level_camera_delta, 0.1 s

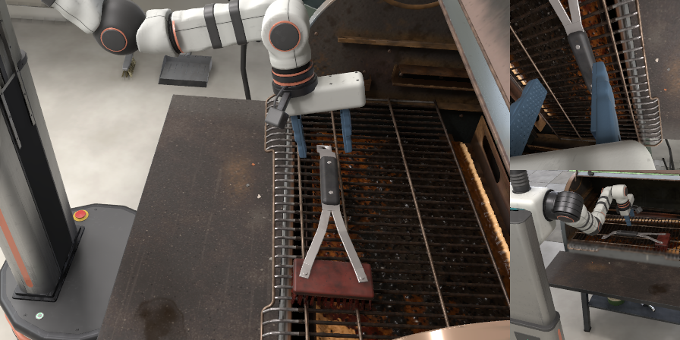R 106 572 663, 23 96 -14, -97 24 6, 62. Camera 805, 3 69 73, 100 -4 0

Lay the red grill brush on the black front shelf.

R500519500
